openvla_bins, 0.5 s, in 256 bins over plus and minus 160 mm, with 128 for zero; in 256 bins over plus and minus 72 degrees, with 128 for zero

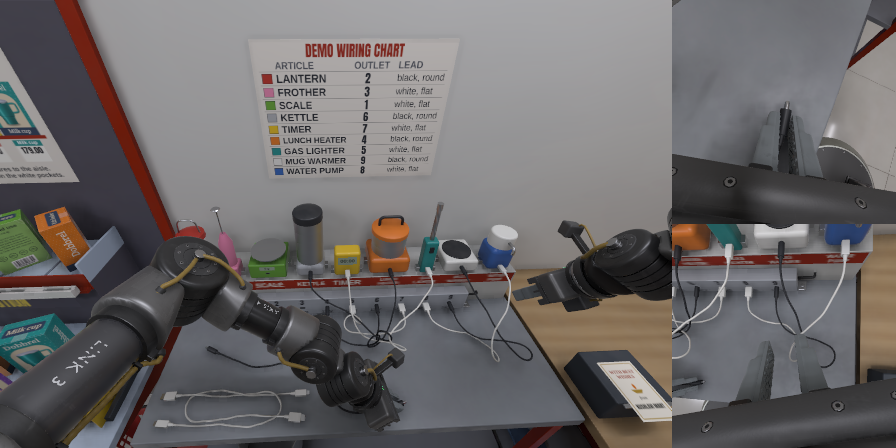R 383 138 571, -15 40 90, 96 -17 23, 23. L 128 388 617, 56 58 60, 25 56 -79, 11. Base. Head -3 36. Camera 694, 0 -81 -59

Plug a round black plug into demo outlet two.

128 128 128 128 128 128 53 99 82 114 128 116 119 0 128 128 128 128 128
